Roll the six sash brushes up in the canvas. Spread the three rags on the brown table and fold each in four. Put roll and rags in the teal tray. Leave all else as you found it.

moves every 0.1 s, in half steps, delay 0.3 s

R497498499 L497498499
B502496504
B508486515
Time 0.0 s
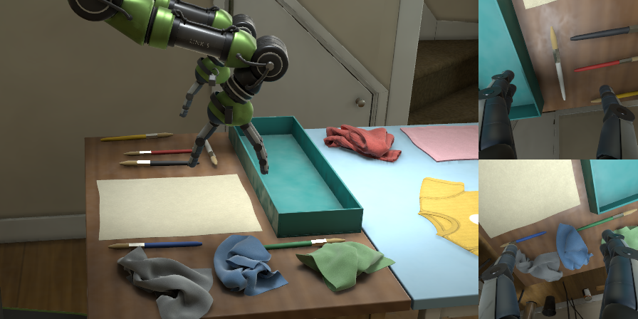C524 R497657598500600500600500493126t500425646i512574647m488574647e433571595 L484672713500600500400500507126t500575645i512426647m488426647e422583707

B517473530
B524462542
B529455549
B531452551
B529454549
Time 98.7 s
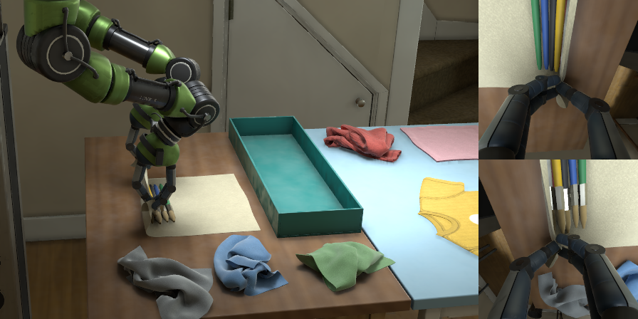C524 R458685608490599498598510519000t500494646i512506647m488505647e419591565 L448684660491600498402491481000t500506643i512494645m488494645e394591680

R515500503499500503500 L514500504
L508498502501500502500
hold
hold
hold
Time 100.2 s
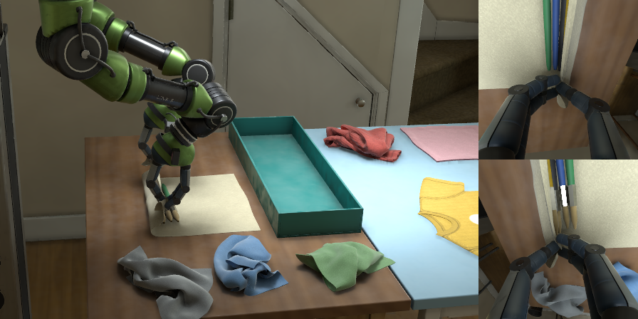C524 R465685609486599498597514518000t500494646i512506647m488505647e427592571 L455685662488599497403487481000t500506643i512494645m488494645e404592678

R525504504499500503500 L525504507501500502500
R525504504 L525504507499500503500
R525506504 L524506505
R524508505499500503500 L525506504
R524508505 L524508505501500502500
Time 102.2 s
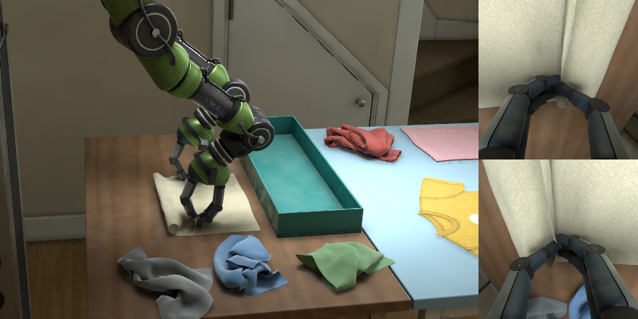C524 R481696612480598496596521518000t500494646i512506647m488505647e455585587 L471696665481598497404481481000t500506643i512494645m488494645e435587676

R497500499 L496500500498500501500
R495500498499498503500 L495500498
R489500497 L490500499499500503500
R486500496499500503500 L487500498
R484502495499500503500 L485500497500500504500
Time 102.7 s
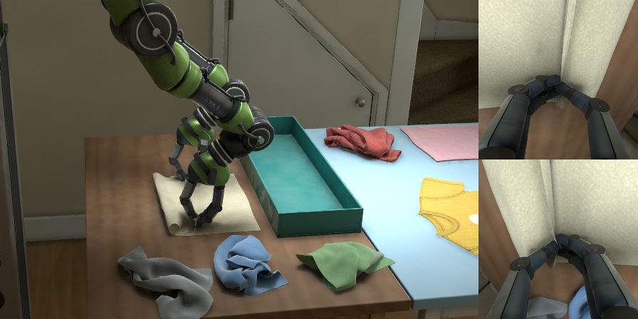C524 R481697612479598496596521518000t500494646i512506647m488505647e456585587 L471696665481598496404480481000t500506643i512494645m488494645e435587676

R484502495500500504500 L483500498
R485500494500500504500 L485500497498500505500
R485500494498500505500 L486502499
R484500495498500505500 L486500499498500505500
R485500497498500505500 L486500499
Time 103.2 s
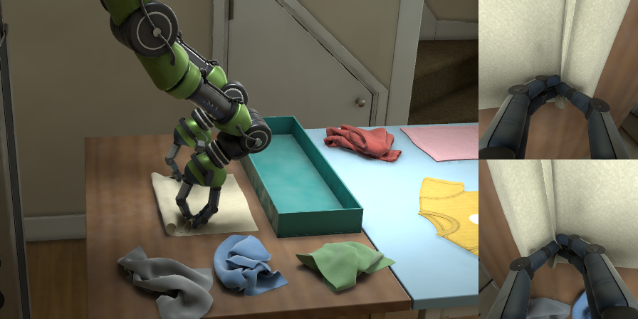C524 R478697612477597496595524518000t500494646i512506647m488505647e456585587 L468696664478597496404478481000t500506643i512494645m488494645e434587676

R486500496 L486500499500500504500
R489500497499500503500 L488500500
L493498499499502503500
hold
hold
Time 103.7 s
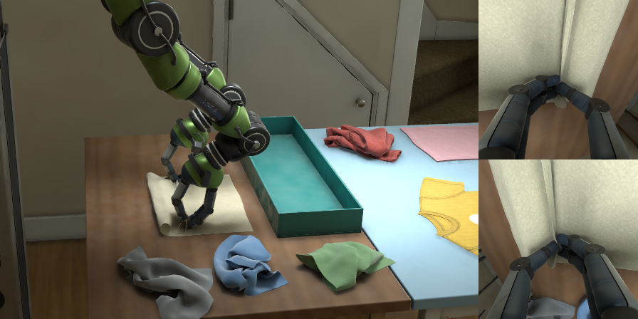C524 R476697611473596495595527518000t500494646i512506647m488505647e456585588 L466697664475597495405474481000t500506643i512494645m488494645e435587676

hold
hold
hold
R496496497 L497496499
R495492498 L496492500
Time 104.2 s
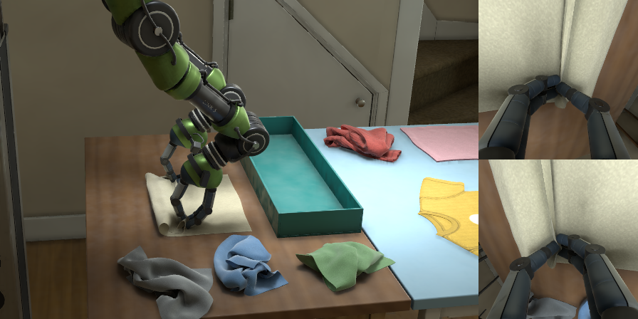C524 R475697611473596495594528518000t500494646i512506647m488505647e456585588 L465697664474596495405473482000t500506643i512494645m488494645e435587675

R495486498501500497500 L495486498501500497500
R493484499 L492484498
R490482499 L489482497501500497500
R487482498501500497500 L487484498501500497500
R485486497 L487484498
R485488497500500496500 L485486497501500497500
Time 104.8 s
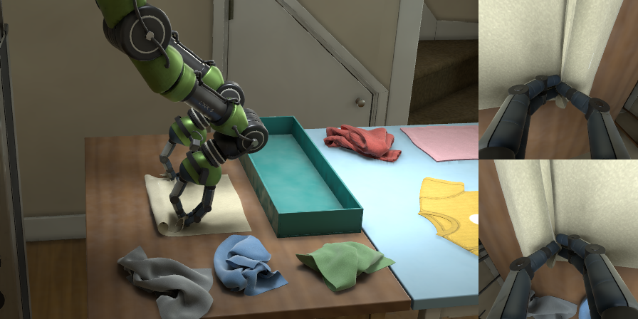C524 R474695611474596495595527518000t500494646i512506647m488505647e450587584 L464694664475597495405475482000t500506643i512494645m488494645e429588676

R486490496 L485490497501500497500
R486492496 L487494498
hold
hold
L497500499
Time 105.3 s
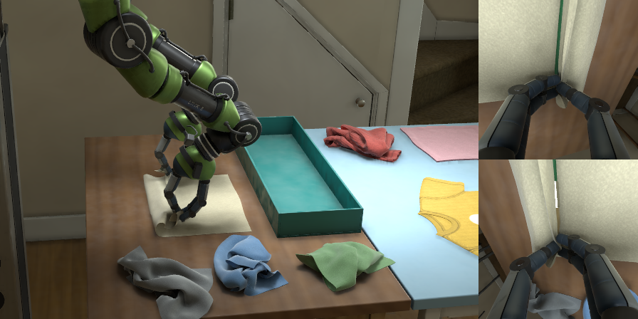C524 R472692611476597495595524518000t500494646i512506647m488505647e443589581 L462692663477597496405477482000t500506643i512494645m488494645e422590676

hold
hold
hold
hold
Rt500515493m500489495 Li500506497
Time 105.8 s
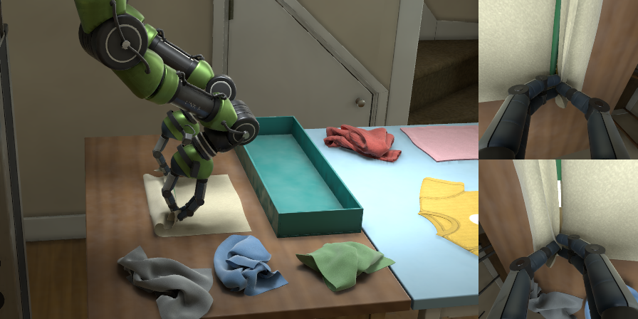C524 R471692611476597495595525518000t500494646i512506647m488505647e443589580 L461692663477597496405477481000t500506643i512494645m488494645e422590676

Rt500507496i500495497m500496497 Lt500499499i500501499m500501499
Rt500493499i500507499m500508499 Lt500509501i500491501m500492501
Rt500485499i500515499m500515499 Lt500516502i500486501m500486501
Rt500483500i500516500m500516500 Lt500515502i500486501m500486501
Rt500489500i500511500 Lm500491501
Rt500496500i500504500m500505500
Rm500501500 Lm500499500
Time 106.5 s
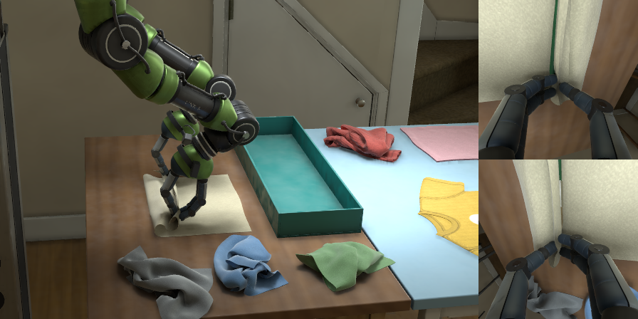C524 R471692610476597495595525518012t500485645i512514646m488514646e443589580 L461692663477597496405477482015t500517645i512485646m488485646e422590676

hold
hold
hold
hold
hold
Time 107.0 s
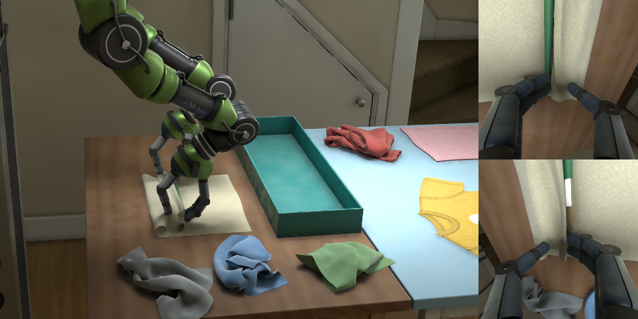C524 R471692610476597495595524518026t500478645i512521646m488521646e443589580 L461692663477597496405477482026t500522645i512479646m488479647e422590676

hold
hold
hold
R500494500501500497500t500498500i500502500m500502500 L500494500501500497500
R500490500502500495500t500489500i500511500m500511500 L500488500502500495500
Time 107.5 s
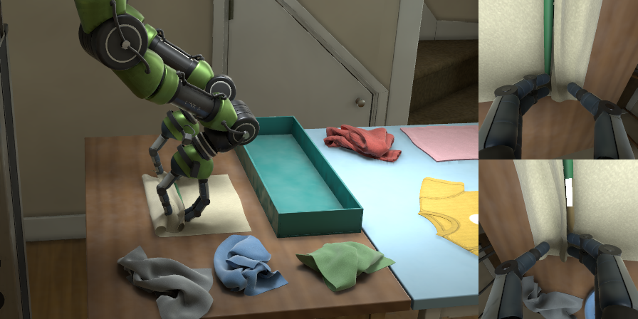C524 R471692610476597495595524518026t500478645i512521646m488521646e443589580 L461692663477597496405477482026t500522645i512479646m488479646e422590676

R500484500502500492500t500488500i500512500m500512500 L500482500501500490500
R497478499503500489500i500509500 L497478499502500487500
R497474499503500485500 L497474499503500485500
R497474499503500485500t500499500 L497474499503500485500
R498474501504500482500 L497474499504500482500
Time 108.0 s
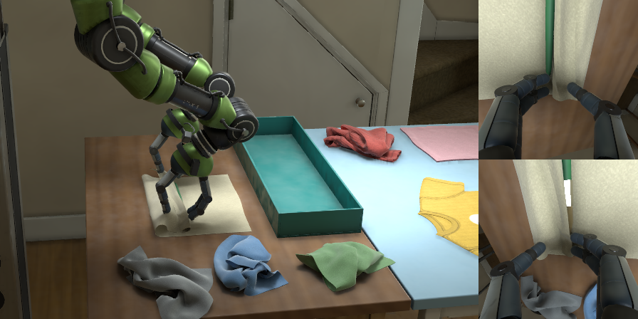C524 R472690611479598496596521518046t500468645i512531647m488531646e438590578 L462689663481598496404481481026t500522645i512479646m488479646e416591677

R500474500504500482500 L497474499504500482500
R499478498503500485500 L497478499503500485500
R496482497502500487500 L497482499502500487500
hold
hold
